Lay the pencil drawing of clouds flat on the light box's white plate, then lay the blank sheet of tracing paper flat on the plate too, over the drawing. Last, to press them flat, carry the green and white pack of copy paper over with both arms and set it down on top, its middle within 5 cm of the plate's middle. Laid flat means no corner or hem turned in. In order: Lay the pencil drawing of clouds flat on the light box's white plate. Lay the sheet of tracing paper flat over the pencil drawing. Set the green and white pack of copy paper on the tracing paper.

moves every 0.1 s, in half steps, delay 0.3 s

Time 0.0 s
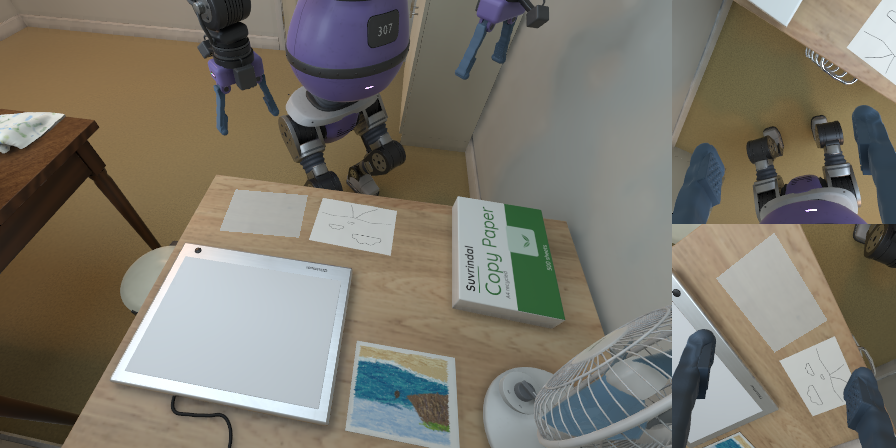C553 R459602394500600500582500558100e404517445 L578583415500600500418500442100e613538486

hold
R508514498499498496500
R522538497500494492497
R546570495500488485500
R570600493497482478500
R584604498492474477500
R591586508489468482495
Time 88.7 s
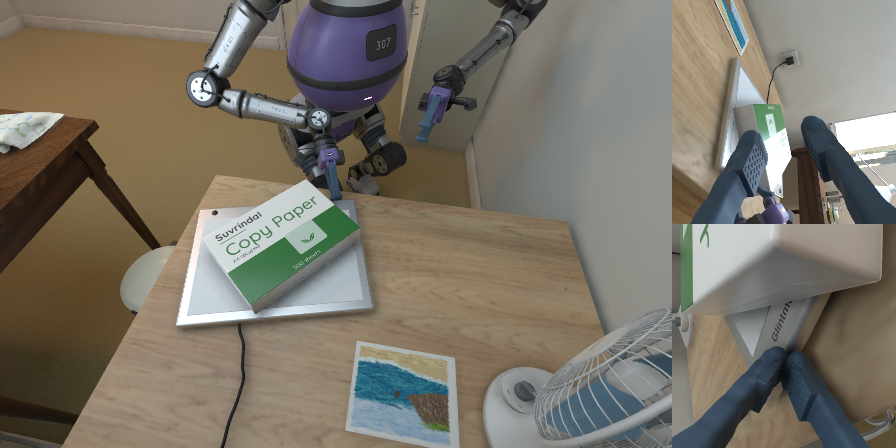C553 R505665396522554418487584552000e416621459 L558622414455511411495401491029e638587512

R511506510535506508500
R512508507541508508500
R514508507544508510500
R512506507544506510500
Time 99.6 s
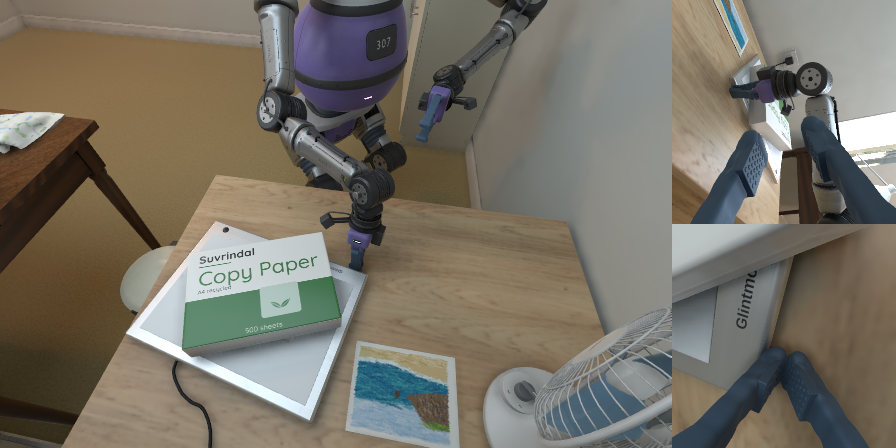C553 R516667345491597476537526589000e471615420 L558622414455510411495401491029e638587512

R477510456497506503500
R479508458496504501500
R477508458496504501500
R477510458497504503500
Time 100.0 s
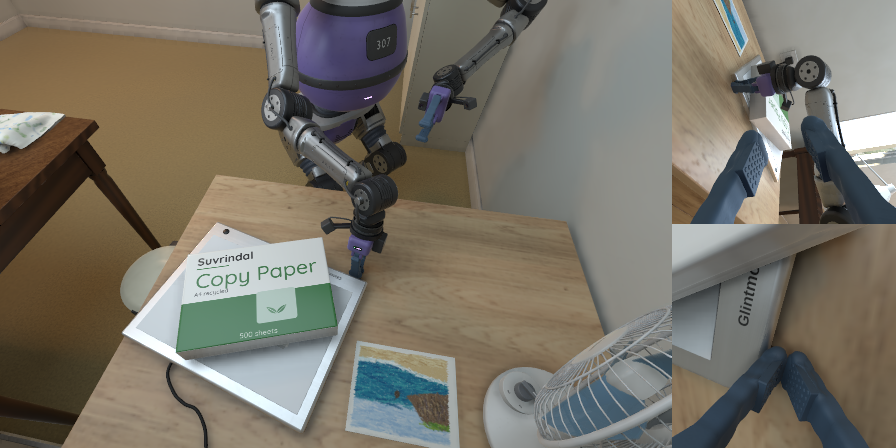C553 R516667340489596475540527588000e475612418 L558622414455510411495401491029e638587512

R477510458497506503500
R477510456
R475510459496504501500
R474510463
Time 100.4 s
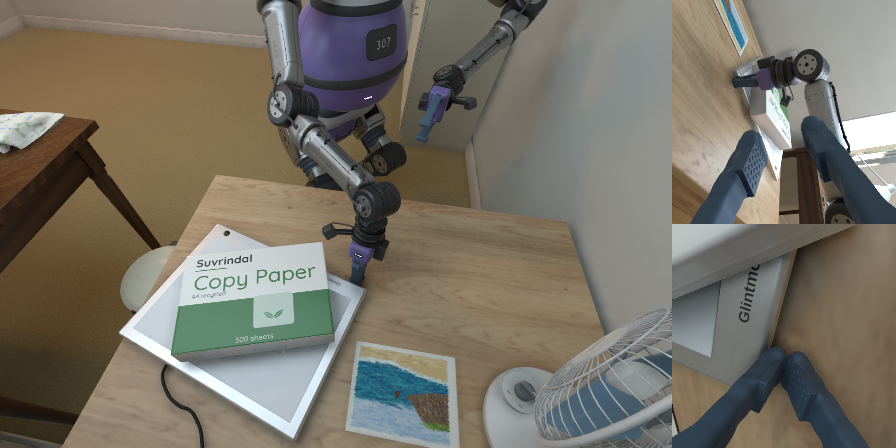C553 R517667336488596475543528586000e480608416 L558622414455510411495401491029e638587512

R474510469497502503500
hold
R477506483
R480506486
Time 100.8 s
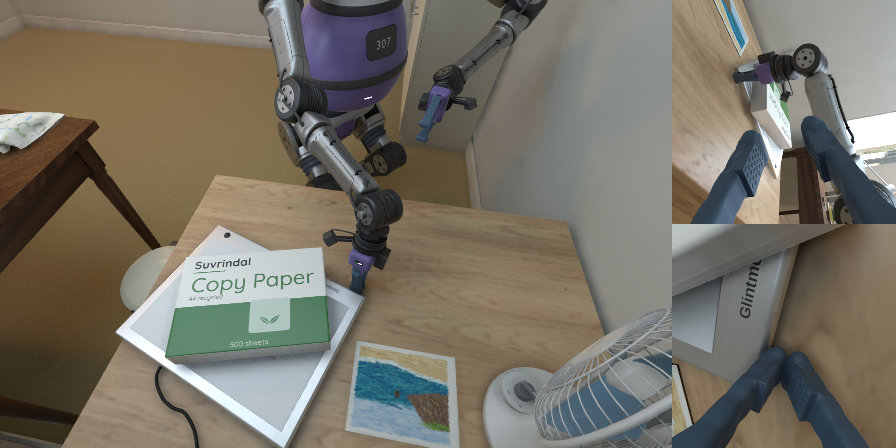C553 R516667331487596474546529584000e484603414 L558622414455510411495401491029e638587512

hold
hold
R487506497 L500502498500500500518
R492504508499500502510 L500502498500500500536
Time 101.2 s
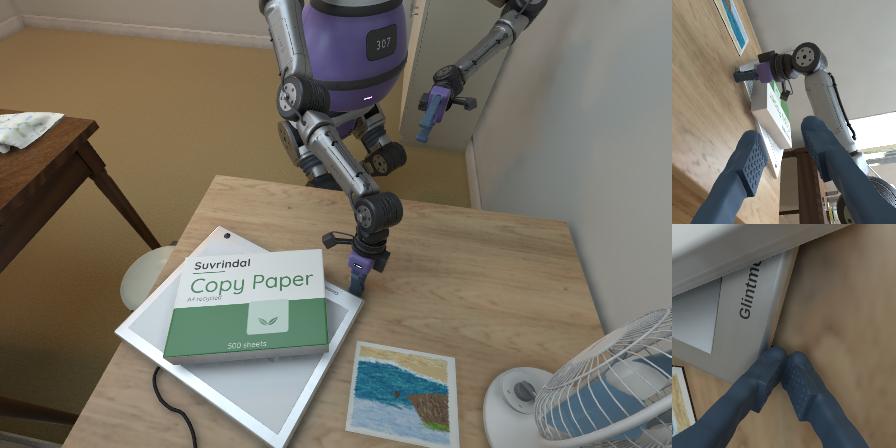C553 R516667330486595474546530584000e485602413 L558622414455510411495401491029e638587512

R502498526500500500507
R517484543500500500517 L500500500500500500537
R516462554
R511446561500500500534 L500500500500500500521
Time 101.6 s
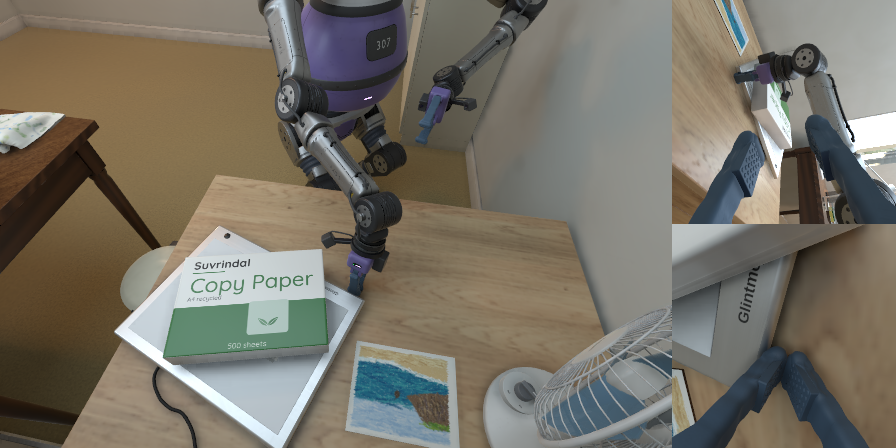C553 R515668330485595473546530584000e484604414 L557623414455510411495401491046e638587512

R506436565
R504434567500500500540
R502434567
R500436568502500501539
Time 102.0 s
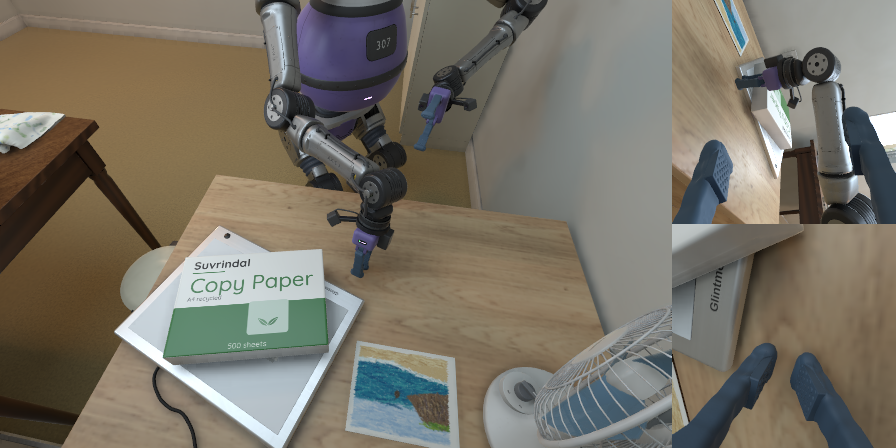C553 R518660341486595473546531583025e475612418 L558623414455510411495401491097e638587512

R500436566
R501442562502502500521
R499458546
R499474527502500501500e495496495
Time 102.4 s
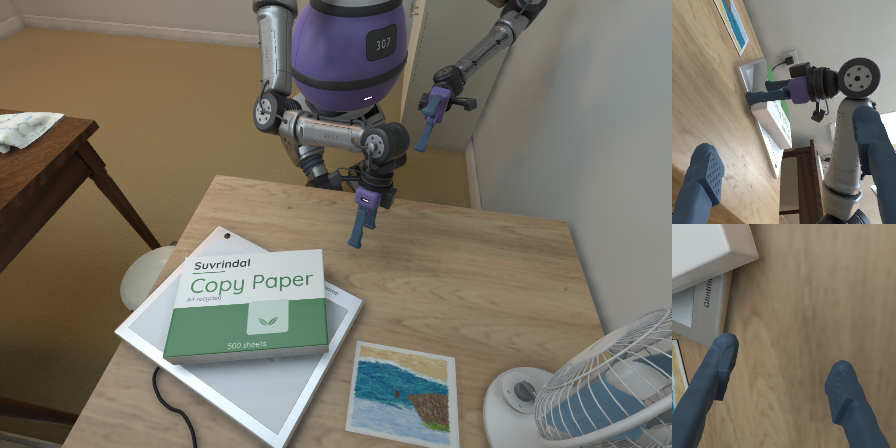C553 R519646356486595472545531583079e468616421 L558622414455510411495401491100e638587512

R499488513e496492493
R501496504
hold
hold
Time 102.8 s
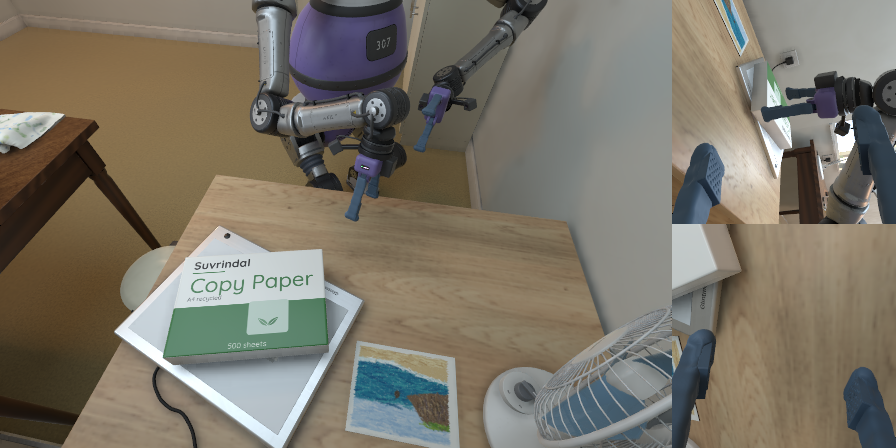C553 R519636366486595473546531583100e466617422 L558623414455510411495401491100e638587512

hold
hold
hold
hold
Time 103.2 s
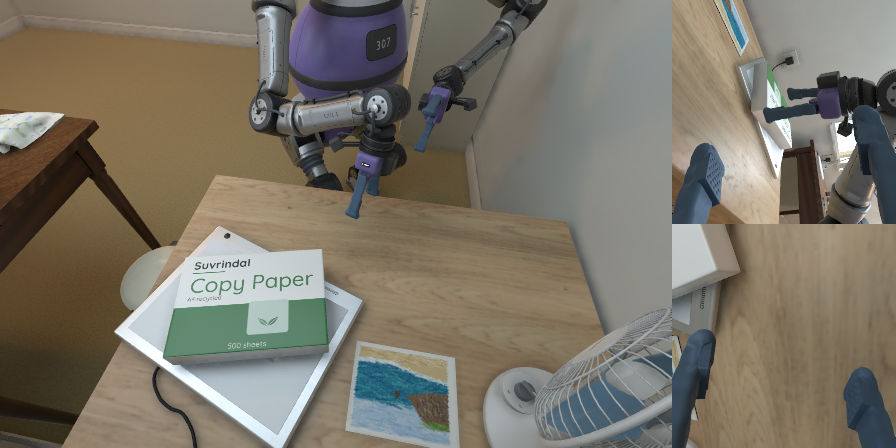C553 R519636367485595473546531584100e466616422 L558623414455510411495401491100e638587512

hold
hold
hold
hold
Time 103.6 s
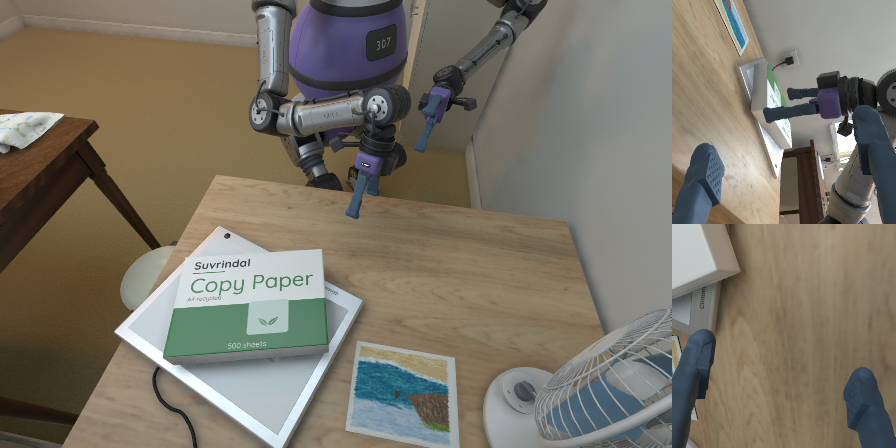C553 R519636367485595473546530584100e466616422 L558623414455510411495401491100e638587512

done
